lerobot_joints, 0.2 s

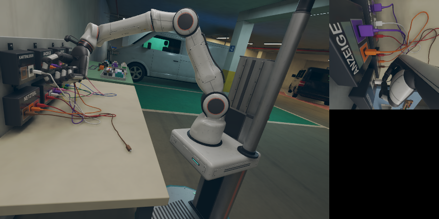R joints 39 27 84 25 85 64, 711 -224 1053, 77 62 -12, -18 3 -98, 0, tips 23 54 155, 26 77 158, 9 63 89, -15 61 80, -31 59 72. Torso joints 448. Base. Camera 647 534 1210, -50 -80 -31, -86 47 18
{"j1.pos": 38.6, "j2.pos": 27.4, "j3.pos": 83.7, "j4.pos": 24.9, "j5.pos": 85.0, "j6.pos": 64.4, "grip.pos": 0, "thumb_x.pos": 22.6, "thumb_y.pos": 54.2, "thumb_z.pos": 155.0, "index_x.pos": 25.9, "index_y.pos": 77.1, "index_z.pos": 158.2, "middle_x.pos": 9.3, "middle_y.pos": 63.4, "middle_z.pos": 89.4, "ring_x.pos": -14.8, "ring_y.pos": 60.8, "ring_z.pos": 79.6, "little_x.pos": -31.0, "little_y.pos": 59.3, "little_z.pos": 72.4, "t1.pos": 447.6, "forward.pos": 0.0, "left.pos": 0.0, "turn_left.pos": 0.0}

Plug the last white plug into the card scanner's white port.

{"j1.pos": 38.2, "j2.pos": 28.5, "j3.pos": 81.7, "j4.pos": 24.1, "j5.pos": 85.9, "j6.pos": 65.6, "grip.pos": 0, "thumb_x.pos": 30.0, "thumb_y.pos": 86.7, "thumb_z.pos": 134.1, "index_x.pos": 33.4, "index_y.pos": 45.8, "index_z.pos": 133.9, "middle_x.pos": 9.3, "middle_y.pos": 64.4, "middle_z.pos": 89.4, "ring_x.pos": -14.3, "ring_y.pos": 60.7, "ring_z.pos": 79.5, "little_x.pos": -30.3, "little_y.pos": 59.2, "little_z.pos": 72.5, "t1.pos": 447.6, "forward.pos": 0.1, "left.pos": 0.0, "turn_left.pos": 0.0}
